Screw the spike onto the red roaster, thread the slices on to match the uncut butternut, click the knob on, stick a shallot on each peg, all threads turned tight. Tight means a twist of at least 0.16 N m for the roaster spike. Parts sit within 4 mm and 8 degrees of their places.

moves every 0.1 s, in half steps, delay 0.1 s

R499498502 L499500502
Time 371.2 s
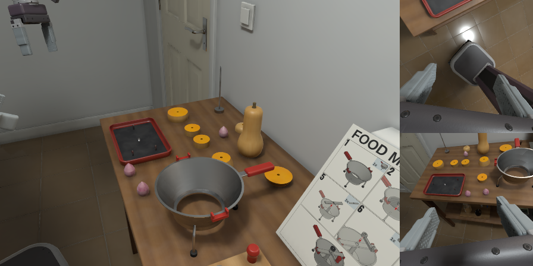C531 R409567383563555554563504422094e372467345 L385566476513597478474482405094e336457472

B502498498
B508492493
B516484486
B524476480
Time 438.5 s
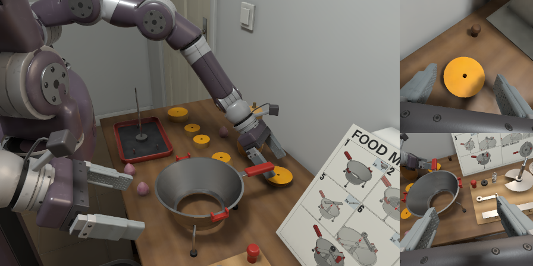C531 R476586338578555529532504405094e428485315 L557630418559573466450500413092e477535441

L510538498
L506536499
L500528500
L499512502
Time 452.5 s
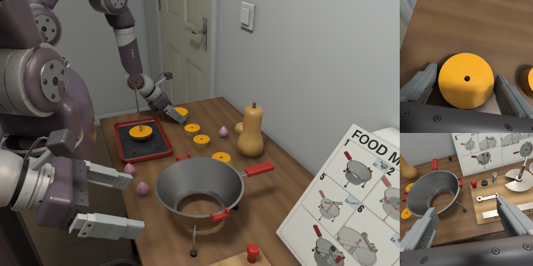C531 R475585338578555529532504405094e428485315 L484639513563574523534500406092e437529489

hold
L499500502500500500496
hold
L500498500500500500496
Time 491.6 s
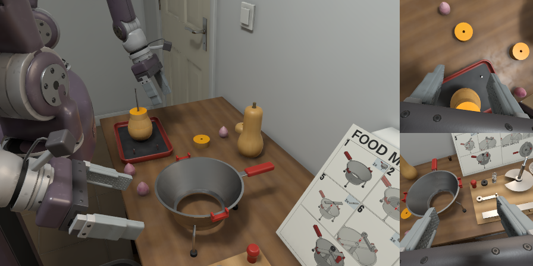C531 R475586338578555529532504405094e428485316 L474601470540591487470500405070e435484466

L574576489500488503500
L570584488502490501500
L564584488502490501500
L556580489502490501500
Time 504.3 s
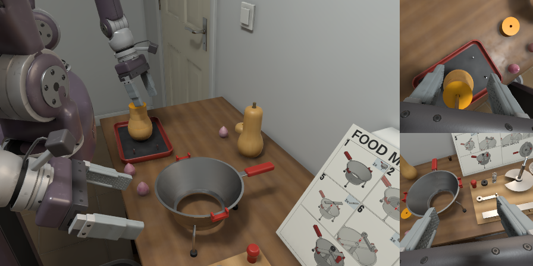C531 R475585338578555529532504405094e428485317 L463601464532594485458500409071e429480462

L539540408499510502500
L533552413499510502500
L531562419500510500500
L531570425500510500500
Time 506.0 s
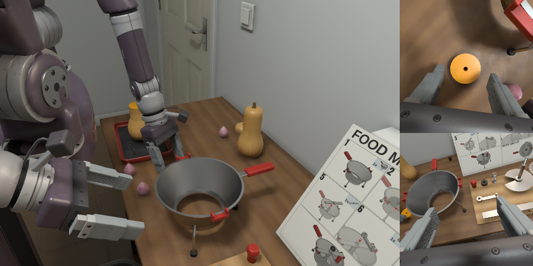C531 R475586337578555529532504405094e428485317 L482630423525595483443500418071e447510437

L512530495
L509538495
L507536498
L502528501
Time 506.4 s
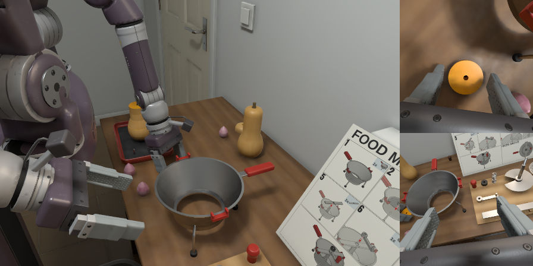C531 R475586337578555529532504405094e428485317 L485637421525595483443500418071e449516436

L499514502
hold
hold
L499498502500500500497
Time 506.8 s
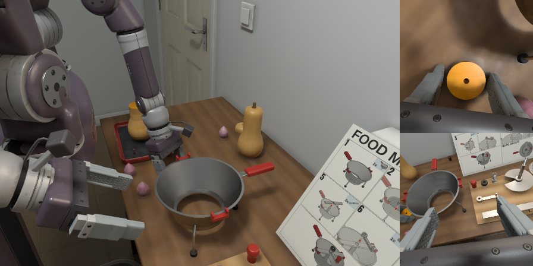C531 R475586338578555529532504405094e428485317 L485640421525595483443500418071e450520436

hold
L499500502500500500497
hold
L502500501500500500497
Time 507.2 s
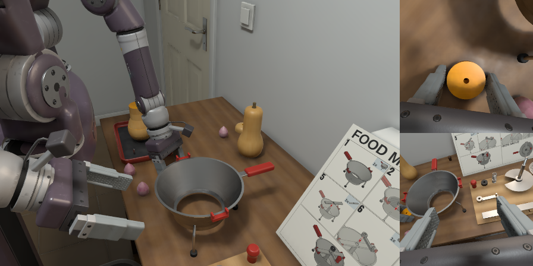C531 R475586337578555529532504405094e428485317 L485640421525595483443500418065e449520436

hold
L499498502500500500497
hold
L499498502500500500497
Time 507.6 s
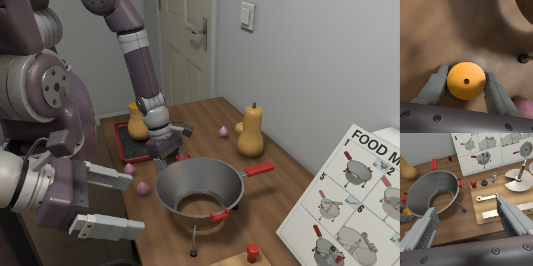C531 R475586337578555529532504405094e428485317 L485640421525595483443500418059e450520436

hold
L499500502500500500497
hold
hold
L500500500500500500497
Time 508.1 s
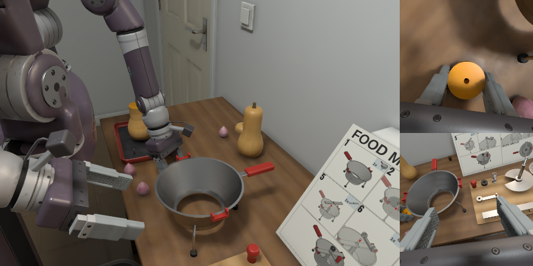C531 R475586337578555529532504405094e428485317 L485640421525595483443500418054e450519435

hold
hold
L500500503498500499497
hold
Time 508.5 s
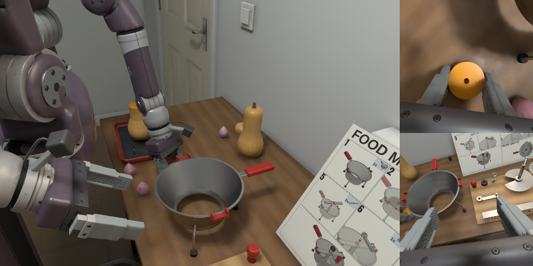C531 R475586337578555529532504405094e428485317 L485640421525595483443500418052e450519435

hold
L499500502500500500497
hold
L499500502500500500496
L499500502500500500509
L500500500500502500497
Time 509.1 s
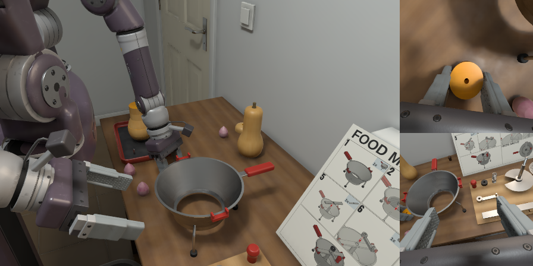C531 R475586337578555529532504405094e428485317 L485640421526595482443500418048e449520436

L500500500500502500509
L499500502500500500500
hold
hold
hold
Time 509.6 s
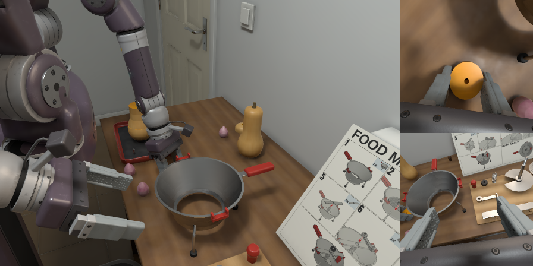C531 R475586337578555529532504405094e428485317 L485640421525595482443500418048e449520436

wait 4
L499488504
L498474509
L495454519500498500500
L487440531
L477424546500494500500
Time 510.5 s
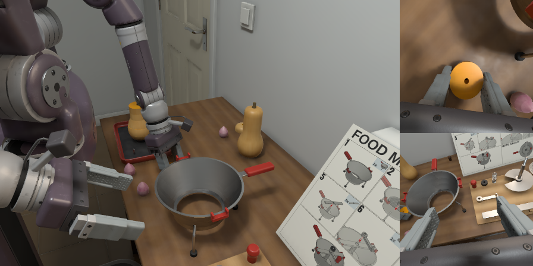C531 R476586337578555529532504405094e428485317 L484635423526595482443500418048e448515437

L469416557500492500500
L461412563500492503500
L453414563500492503500
L449414559502490501500
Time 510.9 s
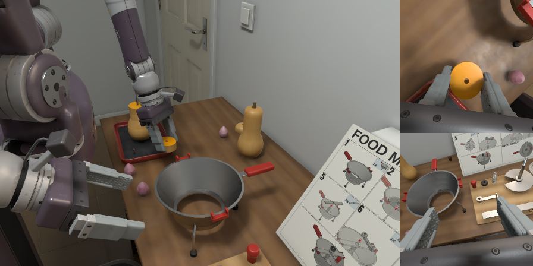C531 R475586338578555529532504405094e428485317 L478618434527595483447500415048e442498444

L444414558502490501500
L441414555500492503500
L440416554499492502500
L443422557500490500500
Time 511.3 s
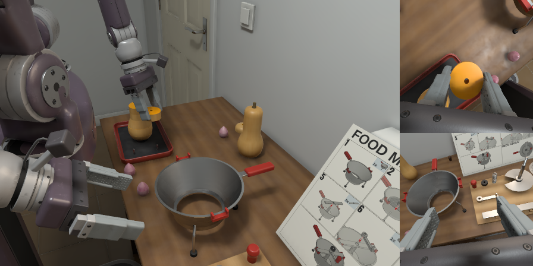C531 R475586338578555529532504405094e428485317 L467600446528595485452500412048e430479450

L448430560500490500500
L451448566500492503500
L451468569500494503500
L451486566502494501500
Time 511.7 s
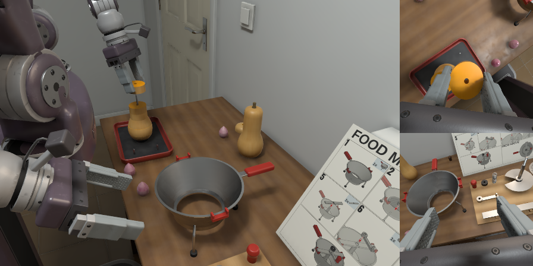C531 R475586338578555529532504405094e428485317 L456586458529595486458500409048e417467454

L453502560502494501500
L462510546
L472512531500496503500
L486508517
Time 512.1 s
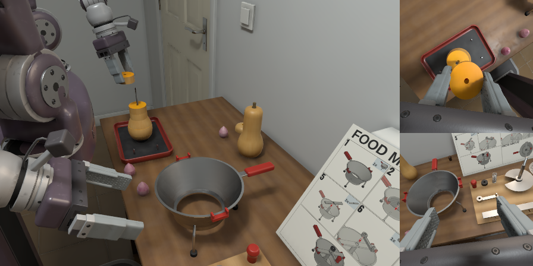C531 R475585338578555529532504405094e428485317 L446585470529595487461500408048e411466457

hold
hold
hold
L511500499
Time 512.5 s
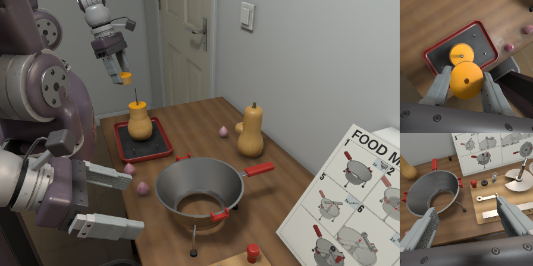C531 R475585338578555529532504405094e428485317 L444586472528595488462500407048e412467458

L524502499
L537502499
L543504502
L533508501
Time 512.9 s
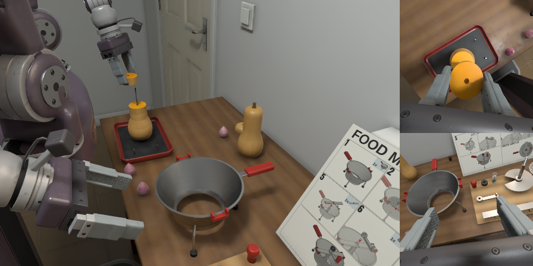C531 R475585338578555529532504405094e428485317 L450586471528595488462499408048e414468459

L517512501501500498500
L506516499
L500518500
L499518502
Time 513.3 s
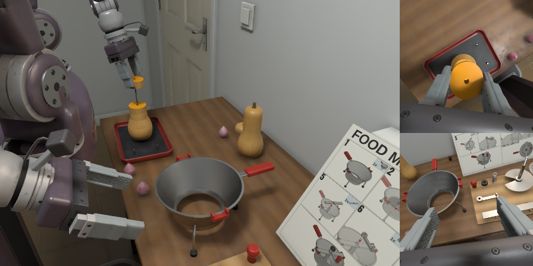C531 R475585338578555529532504405094e428485317 L453589471528595488462500408048e418470461

L499522502
L500532500
L500540500
L500546500
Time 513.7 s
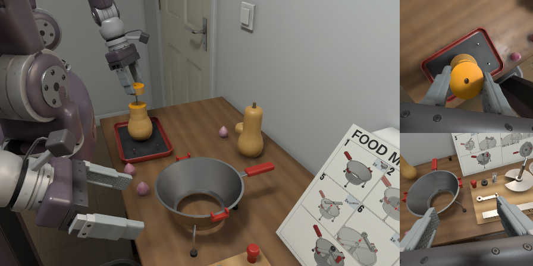C531 R475585338578555529532504405094e428485317 L453595471529595488462500408048e420474463

L499548502
L499540502
L499526502
L498512499
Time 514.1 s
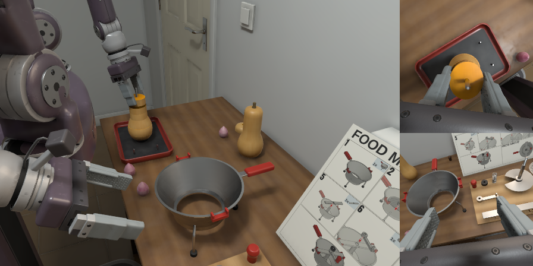C531 R475585338578555529532504405094e428485317 L453605471529595488462500408048e423483465

hold
L500500500
hold
L500500500499500502522
hold
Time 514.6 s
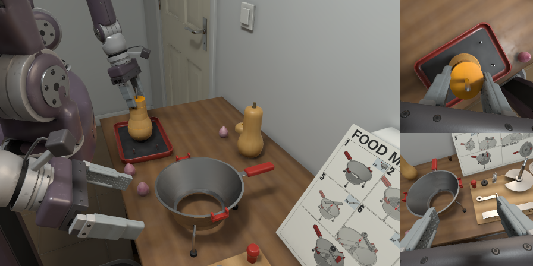C531 R475585338578555529532504405094e428485317 L453605471529595489462500407048e423484465

hold
hold
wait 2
L499484502
L499470504
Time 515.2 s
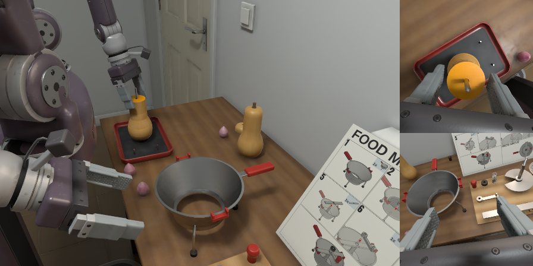C531 R475585338578555529532504405094e428485317 L453605471528595488462500407070e423484466

L513460503500498500500
L533458504
L561468504500494497500
L586484506500492497500
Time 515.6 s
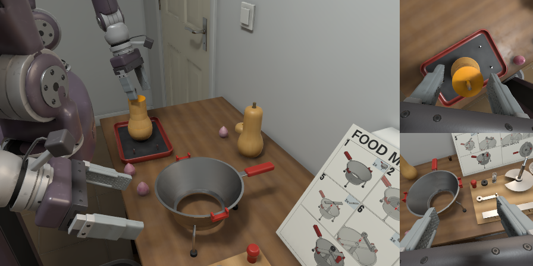C531 R475585338578555529532504405094e428485317 L457597472529595489463500407070e423478464

L601506513500490497500
L606524520498488496500
L603538526498488496500
L599544527499488494500
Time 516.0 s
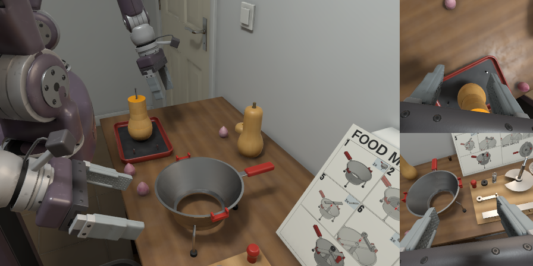C531 R475585338578555529532504405094e428485317 L478600475531595490471500404070e436480466

L598546529499488494500
L599546527501488496500
L601544526501488496500
L603542523499488494500
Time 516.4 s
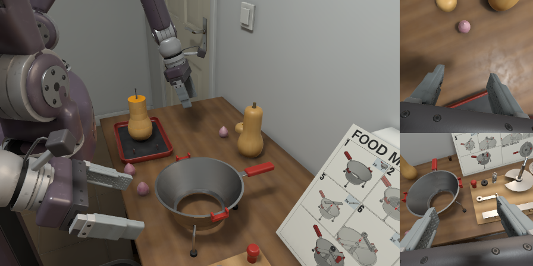C531 R475585338578555529532504405094e428485317 L498610480533594493479500402070e451492471

L603542523499488494500
L604542521501488493500
L604540521502488494500
L602540521501488496500
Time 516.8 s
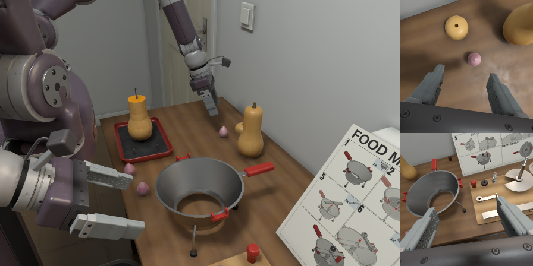C531 R476586338578555529532504405094e428485317 L519619484536593495487500401070e464504473

L597542523499490494500
L586542522499490494500
L564532517499492494500
L542520512501494496500
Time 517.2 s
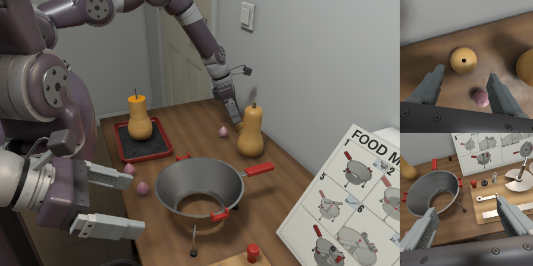C531 R476586338578555529532504405094e428485317 L538628488537593497494500400070e473521473

L521508507
L506502502
hold
hold
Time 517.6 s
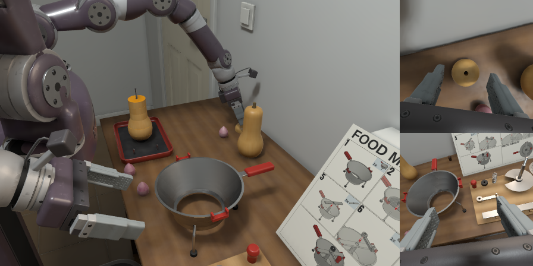C531 R476586338578555529532504405094e428485317 L542630489539592498496500400070e474527473

L504508501
L511518499
L513532497
L511538499
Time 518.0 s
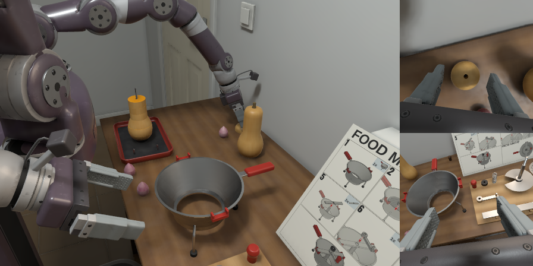C531 R476586338578555529532504405094e428485317 L543633489539592498496500400070e475530473

L506538499
L500528500
L497514500
hold
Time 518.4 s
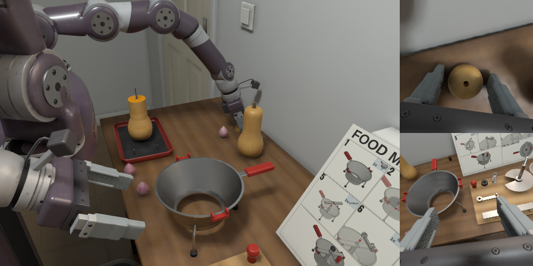C531 R476586338578555529532504405094e428485317 L544640489538592498496500400070e476539473

L500498500
L498498499500500500497
hold
hold
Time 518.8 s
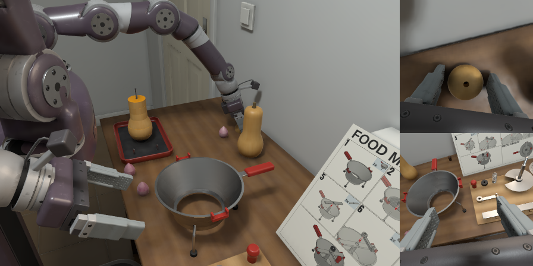C531 R476586338578555529532504405094e428485317 L545641489539592499496500400067e476539473

L499498502498500499497
hold
L497498500500500500497
hold
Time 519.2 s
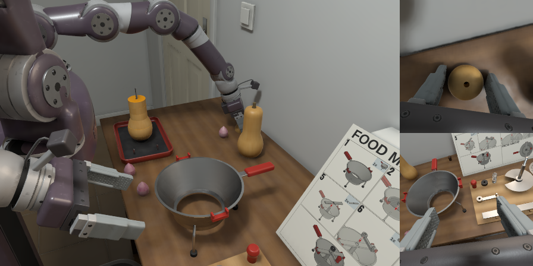C531 R476586338578555529532504405094e428485317 L545641489539592498496500400061e476539473

L498498499501500498497
hold
L499498502500500500497
hold
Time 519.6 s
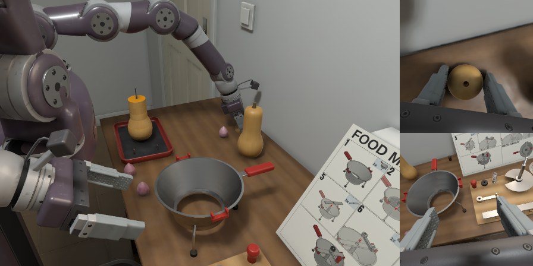C531 R476586338578555529532504405094e428485317 L545641489539592499496500400056e476539473

L499498502500500500497
hold
hold
L498498499500500500497
hold
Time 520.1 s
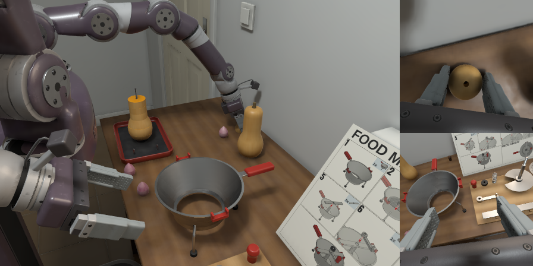C531 R476586338578555529532504405094e428485317 L545641489539592498496500400053e476539473

hold
L497498500500500500497
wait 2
L499498502500500500497
hold
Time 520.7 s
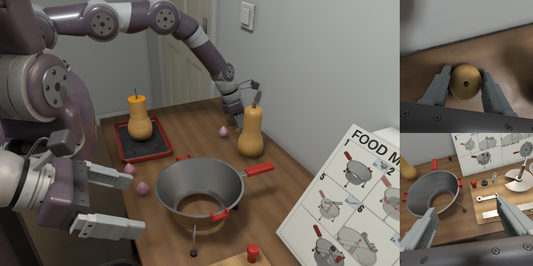C531 R476586338578555529532504405094e428485317 L545641489539592498496500400050e476539473

L500498500500500500496
L498498499500500500490
hold
L497498500501500498497
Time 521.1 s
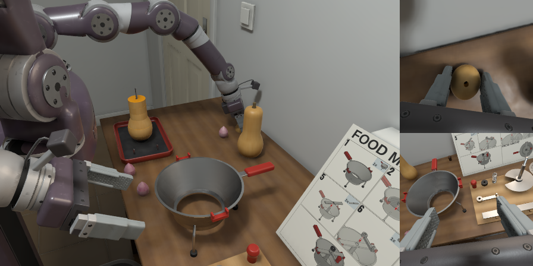C531 R476586338578555529532504405094e428485317 L545641489538592499496500400045e476539473

hold
hold
hold
hold
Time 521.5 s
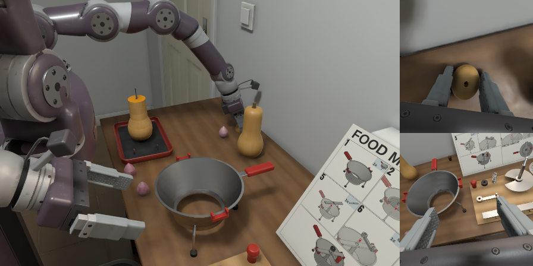C531 R476586338578555529532504405094e428485317 L545641489539592499496501400044e476539473

hold
L498498499498500499496
L498498499498500499509
L497498500500500500500
hold
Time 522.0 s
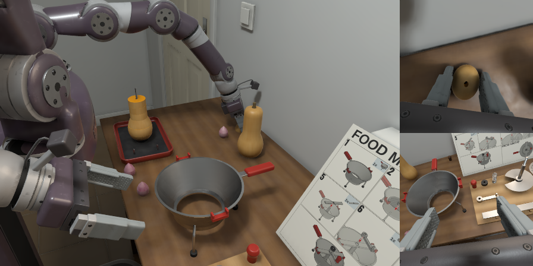C531 R476586338578555529532504405094e428485317 L545641489539592498496500400043e476539473

hold
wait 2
L500498500500500500509
L500496500
L497488500
